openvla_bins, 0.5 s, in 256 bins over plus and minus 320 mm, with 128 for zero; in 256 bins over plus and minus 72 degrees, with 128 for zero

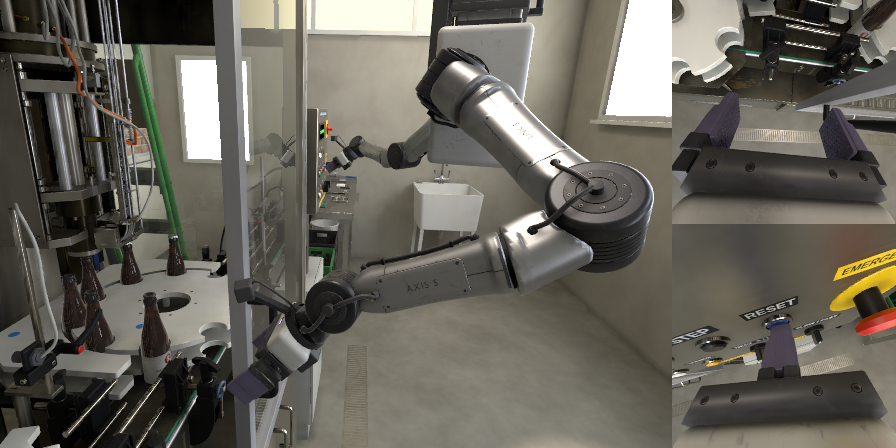R -30 -255 1815, -78 51 36, 24 -29 93, 0. L -121 212 592, -72 63 30, 13 -30 94, 94. Base. Camera 1555, 3 -96 -28

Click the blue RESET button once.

161 124 123 128 128 128 104 128 128 128 128 128 128 255 128 128 128
